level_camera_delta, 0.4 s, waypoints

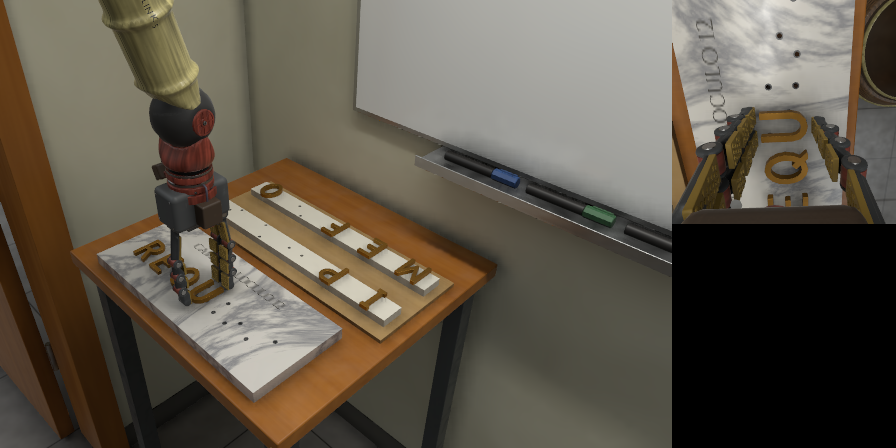R -191 587 698, 0 100 -1, -70 -1 -72, 57. Camera 633, 1 56 83, 100 -2 0

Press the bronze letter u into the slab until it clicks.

R501493500500500500500
